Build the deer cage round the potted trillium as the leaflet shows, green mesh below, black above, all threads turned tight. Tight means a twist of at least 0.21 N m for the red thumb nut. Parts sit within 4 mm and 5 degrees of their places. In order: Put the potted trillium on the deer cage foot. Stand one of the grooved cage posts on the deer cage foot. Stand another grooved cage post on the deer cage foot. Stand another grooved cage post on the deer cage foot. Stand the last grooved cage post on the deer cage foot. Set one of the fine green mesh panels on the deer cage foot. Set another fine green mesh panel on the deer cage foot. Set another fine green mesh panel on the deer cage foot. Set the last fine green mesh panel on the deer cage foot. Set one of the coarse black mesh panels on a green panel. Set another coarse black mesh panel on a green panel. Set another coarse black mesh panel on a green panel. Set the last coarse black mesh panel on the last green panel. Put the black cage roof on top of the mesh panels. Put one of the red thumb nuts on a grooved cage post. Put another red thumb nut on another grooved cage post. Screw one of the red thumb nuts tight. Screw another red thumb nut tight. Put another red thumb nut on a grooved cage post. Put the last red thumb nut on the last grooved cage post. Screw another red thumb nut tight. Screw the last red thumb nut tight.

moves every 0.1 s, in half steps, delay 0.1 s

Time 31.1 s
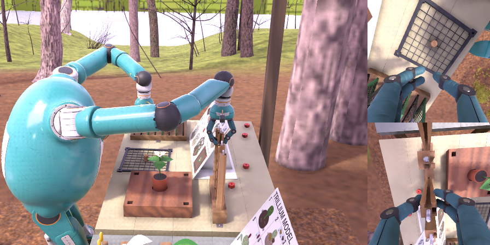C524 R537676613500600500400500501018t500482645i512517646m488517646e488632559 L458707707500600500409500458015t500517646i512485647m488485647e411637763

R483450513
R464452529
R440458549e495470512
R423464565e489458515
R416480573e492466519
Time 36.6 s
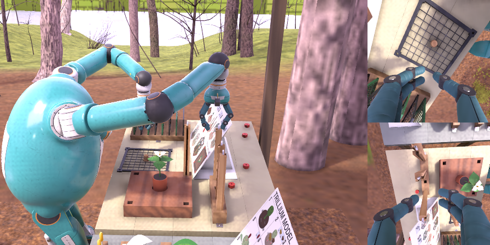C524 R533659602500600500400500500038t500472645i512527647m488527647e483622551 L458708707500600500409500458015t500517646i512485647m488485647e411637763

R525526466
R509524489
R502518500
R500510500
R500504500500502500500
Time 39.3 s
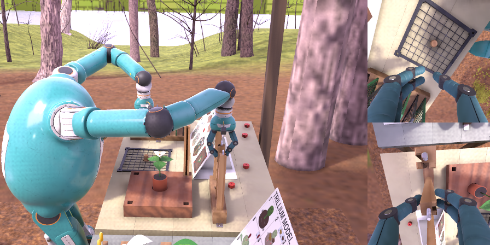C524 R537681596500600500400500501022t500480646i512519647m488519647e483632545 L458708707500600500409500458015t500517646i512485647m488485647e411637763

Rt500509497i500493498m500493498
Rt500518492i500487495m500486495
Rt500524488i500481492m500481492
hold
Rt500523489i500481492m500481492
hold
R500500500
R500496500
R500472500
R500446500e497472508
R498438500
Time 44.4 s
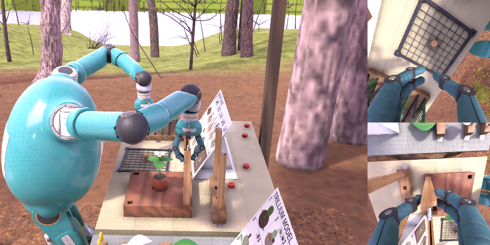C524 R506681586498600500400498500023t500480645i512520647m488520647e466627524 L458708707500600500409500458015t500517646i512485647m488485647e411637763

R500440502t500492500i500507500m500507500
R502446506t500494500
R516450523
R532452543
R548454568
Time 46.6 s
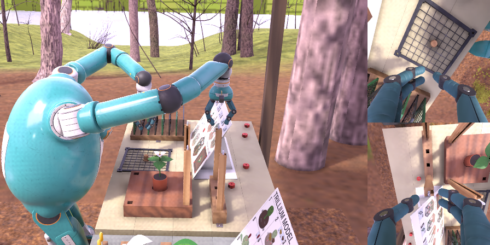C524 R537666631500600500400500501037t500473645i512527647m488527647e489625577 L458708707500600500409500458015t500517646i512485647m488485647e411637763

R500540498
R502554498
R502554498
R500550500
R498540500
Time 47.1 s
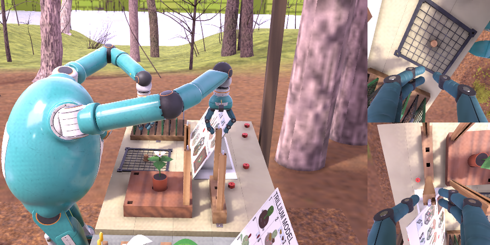C524 R538676631500600500400500501037t500473645i512527647m488527647e490630574 L458708707500600500409500458015t500517646i512485647m488485647e411637763

R498522500
hold
hold
Rt500503501i500495500m500495500
Rt500504501m500494500
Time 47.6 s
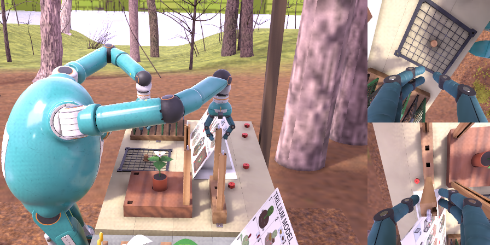C524 R537682631500600500400500501037t500473645i512527647m488527647e491632573 L458707707500600500409500458015t500517646i512485647m488485647e411637763

Rt500505500i500495500
Rt500506500i500495500m500494500
Rt500506500i500495500m500494500
Rt500505500i500495500m500494500
Ri500495500m500497500
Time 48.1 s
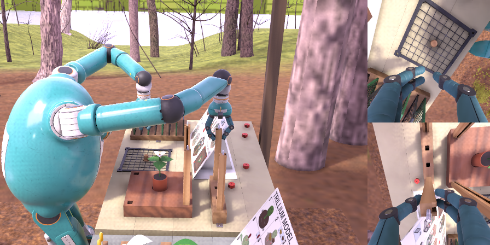C524 R537682631500600500400500501022t500480646i512519647m488519647e491632573 L458708707500600500409500458015t500517646i512485647m488485647e411637763

Rt500505498i500497499m500496498
Rt500515494i500490496m500489496
Rt500523489i500484493m500483493
Rt500525488i500482492m500480492
hold
Ri500482493
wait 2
R502472500
R500442500500498500500
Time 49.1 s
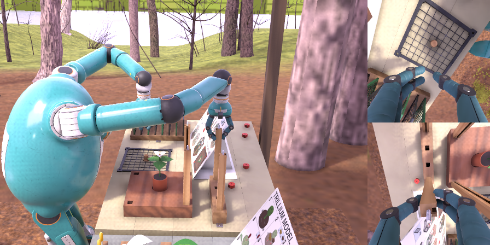C524 R537681631500600500400500501018t500482645i512517646m488517647e491632573 L458708707500600500409500458015t500517646i512485647m488485647e411637763

R494418499500486500500
R486408495500470500500
R461402487500446500500
R436404481500424500500e477440464
R418414483500410500500e468430457
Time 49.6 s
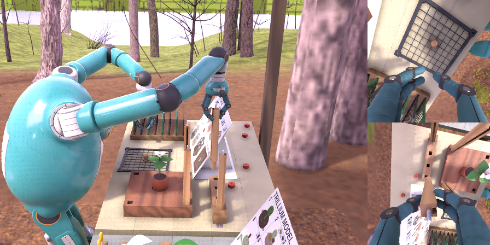C524 R531657629500600500405500469018t500482645i512517646m488517647e488622573 L458708707500600500409500458015t500517646i512485647m488485647e411637763

R409426488498404502500e462432459
R403440492498400502500e467448463
R400456498500398502500e471462464
R400470502500400502500e480476474
R400480506500400504500e488490481
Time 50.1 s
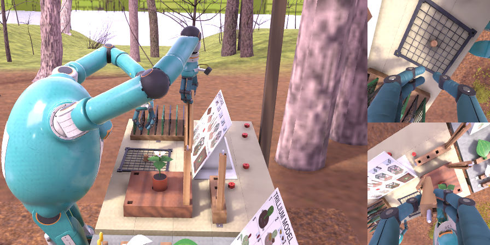C524 R505640627501600500469500405018t500482645i512517646m488517647e479607562 L458708707500600500409500458015t500517646i512485647m488485647e411637763

R399492513498400504500e495498488
R397502517500400502500e500500500
R398518523500400502500e506508503
R398530525500400502500e512510519
R400546529500400502500e518518529
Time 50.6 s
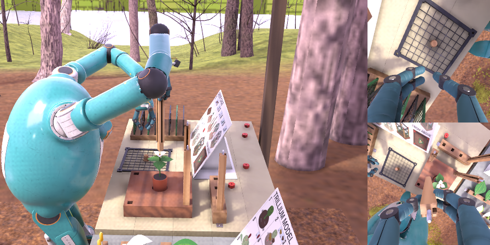C524 R477641631501600500560499420018t500482645i512517646m488517647e478605559 L458707707500600500409500458015t500517646i512485647m488485647e411637763

R406562532500402502500e523524538
R420578531500412504500e524528544
R436588525500424504500
R461572517500446502500
R485546507500470500500
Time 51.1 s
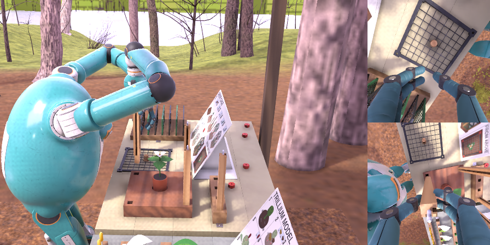C524 R455661638500600500599500490018t500482645i512517646m488517647e484612569 L458708707500600500409500458015t500517646i512485647m488485647e411637763

R496528502500488502500
R500516500
R500508500
R500504500
hold
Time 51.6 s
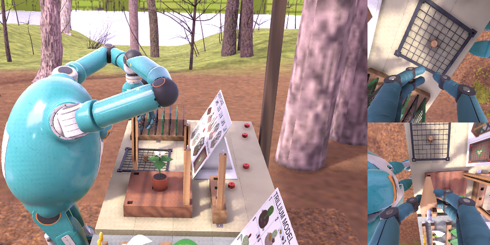C524 R454667639500600500600500499018t500482645i512517646m488517647e486617572 L458708707500600500409500458015t500517646i512485647m488485647e411637763

hold
R500500500
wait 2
R498514500502496498500
R498528500502494498500
R500530498502496498500
R500524498
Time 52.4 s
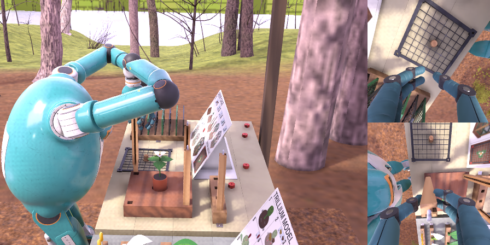C524 R454671639501600501600499501018t500482645i512517646m488517647e487619572 L458708707500600500409500458015t500517646i512485647m488485647e411637763

R500518500
R500514500
R500510500
hold
hold
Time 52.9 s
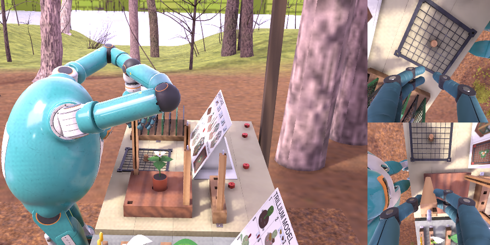C524 R454675639501600501600499501018t500482645i512517646m488517647e488621572 L458708707500600500409500458015t500517646i512485647m488485647e411637763

R500500500
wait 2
R498520500
R498536500
R500536500e504514502
R500524500
R500512500
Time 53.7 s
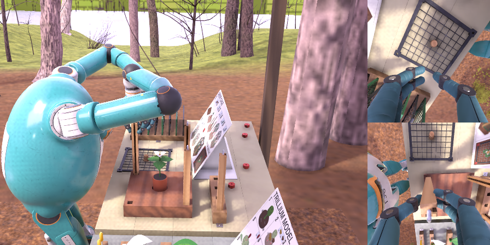C524 R454681639501600501600499501018t500482645i512517646m488517647e489624572 L458708707500600500409500458015t500517646i512485647m488485647e411637763

R500504500
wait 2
Rt500512496i500490497m500490497
R500500500t500499500i500499500m500499500
R500498500t500498500i500501500m500501500
R500492500t500498500i500503500m500503500
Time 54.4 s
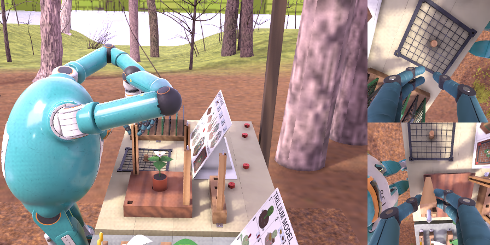C524 R454682639501600501600499501020t500480645i512518647m488518647e489625572 L458708707500600500409500458015t500517646i512485647m488485647e411637763

R500468500t500498500i500504500m500504500
R502440500500502500500t500493500i500508500m500509500
R508418495500514500500m500507500
R519406488500530500500
R546406470500556500500e472454448
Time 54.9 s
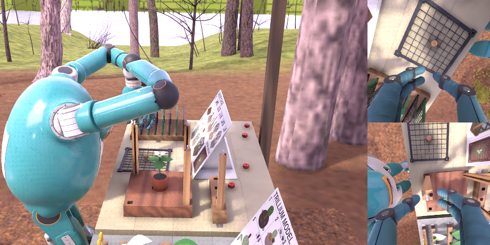C524 R455667638501600501600499493035t500473646i512526647m488526647e487619571 L458707707500600500409500458015t500517646i512485647m488485647e411637763

R570416452500578502500e466462427
R587434438500592502500e465476421
R597448432500600500500e468488428
R598462429500604500500e471496436
R597474432500604500500e474498450
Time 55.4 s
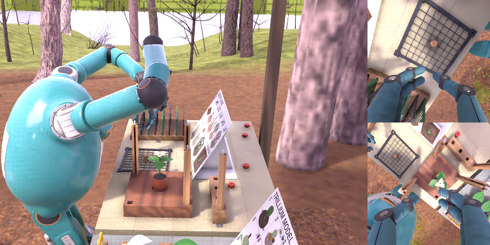C524 R477648623501600501564501423038t500472646i512527647m488527647e478611552 L458708707500600500409500458015t500517646i512485647m488485647e411637763

R597484432498606500500e478502458
R595490432498606500500e481502465
R595500432498606498500
R595504432498606498500
R598514429500606498500
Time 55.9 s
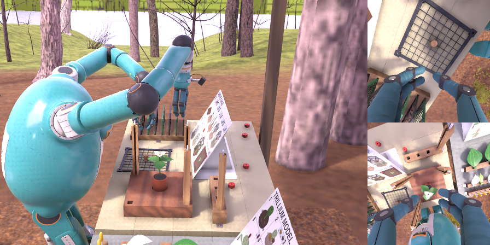C524 R503645604500600500468500405038t500472646i512527647m488527647e472611541 L458708707500600500409500458015t500517646i512485647m488485647e411637763

R600522427500606498500
R598534427498602498500
R597546432498596498500e510512505
R585560441498582498500
R568568452498566498500
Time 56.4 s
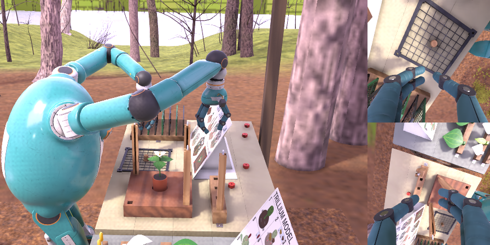C524 R530654584499600501404500473038t500472646i512527647m488527647e473615539 L458707707500600500409500458015t500517646i512485647m488485647e411637763

R542558472498542498500
R517540491500520498500
R504524500500506498500
R500512502
R500506500
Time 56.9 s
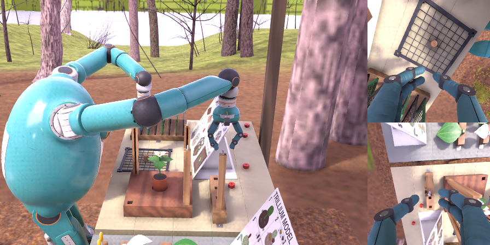C524 R537665579500600500400500501038t500472646i512527647m488527647e475620539 L458707707500600500409500458015t500517646i512485647m488485647e411637763

R500504500
hold
hold
hold
R500520500
R498540500
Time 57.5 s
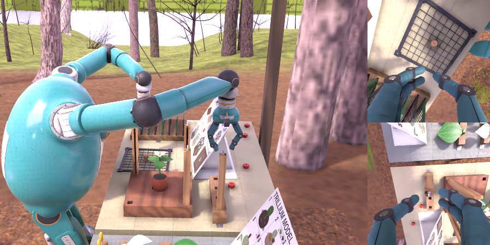C524 R537666579500600500400500500038t500472646i512527647m488527647e475620539 L458708707500600500409500458015t500517646i512485647m488485647e411637763

R498552500
R500554500
R500548500
R500538500
R500522500
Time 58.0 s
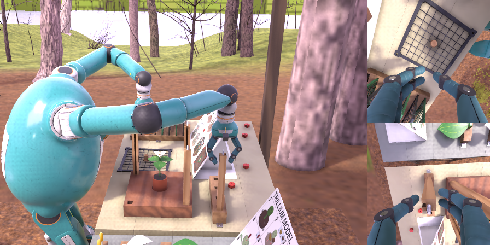C524 R537680579500600500400500500038t500472646i512527647m488527647e476625537 L458708707500600500409500458015t500517646i512485647m488485647e411637763

hold
hold
Rt500504500i500496500m500495500
Rt500505500i500495500m500494500
Rt500505500i500495500m500494500
Rt500505500i500495500m500494500
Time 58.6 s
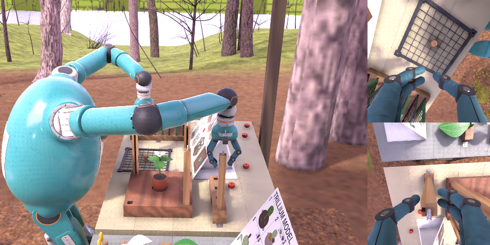C524 R537682579500600500400500500032t500475645i512524647m488524647e476626536 L458708707500600500409500458015t500517646i512485647m488485647e411637763

Rt500505500i500495500m500494500
Rt500505500i500495500m500494500
Rt500505500i500495500m500494500
Rt500500499i500495500m500499499
Rt500509497i500493498m500492497
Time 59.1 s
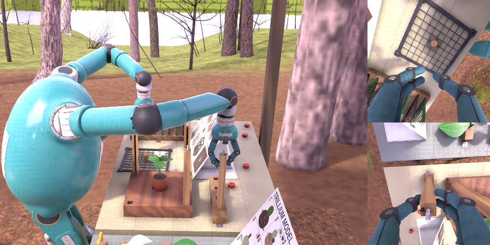C524 R537682579500600500400500500021t500480646i512518647m488518648e476625536 L458708707500600500409500458015t500517646i512485647m488485647e411637763

Rt500518492i500487495m500485494
Rt500526488i500483492m500480492
hold
Ri500483493
Rm500480492
hold
R500496500
R500474500
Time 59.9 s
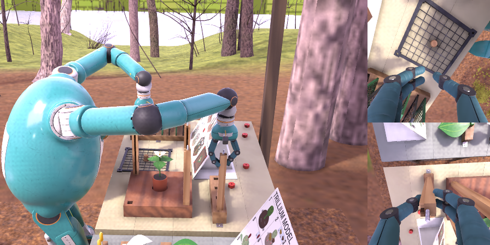C524 R537682579500600500400500500017t500482645i512516646m488516647e476626536 L458708707500600500409500458015t500517646i512485647m488485647e411637763

R500448502
R498428504
R495416508e497466516
R480410524
R462410543
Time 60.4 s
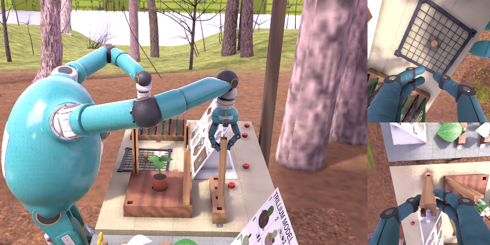C524 R536664580500600500400500500017t500482645i512516646m488516647e475620539 L458707707500600500409500458015t500517646i512485647m488485647e411637763

R447420559
R438430569
R432438576
R432444576
R432446574
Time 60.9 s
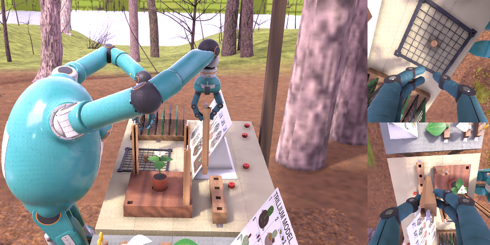C524 R520644598500600500400500500017t500482645i512516646m488516647e474612544 L458708707500600500409500458015t500517646i512485647m488485647e411637763

R437448568e495464531
R450456552e492462529
R467470535e490468521
R483486517e493480511
hold
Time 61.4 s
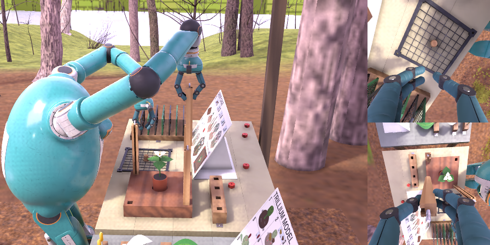C524 R506632612500600499400500500017t500482645i512516646m488516647e473602552 L458707707501600500409500458015t500517646i512485647m488485647e410636763

R502502500
hold
hold
hold
B496499496
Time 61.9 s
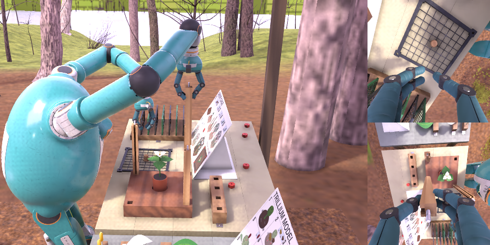C524 R506633613500600500400500500017t500482645i512516646m488516647e472602552 L458708707500600500409500458015t500517646i512485647m488485647e410636763

B484494484
B470489469
L493496493502500500500 B460486459
L493494493 B458486457
B464488464
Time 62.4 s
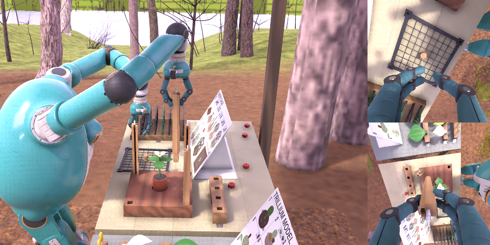C524 R492632591500600500401500510017t500482645i512516646m488516647e456602538 L453707690500600500405500468015t500517646i512485647m488485647e412636753

B479493478
hold
hold
hold
hold
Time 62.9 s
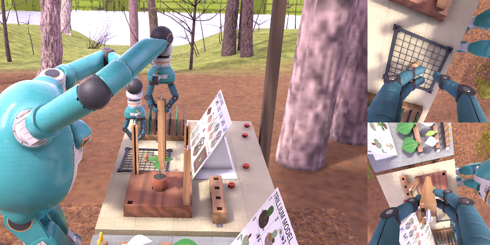C524 R484633581500600500401500515017t500482645i512516646m488516647e440602526 L450708682500600500404500473015t500517646i512485647m488485647e412636744

hold
hold
Ri500482492
hold
hold
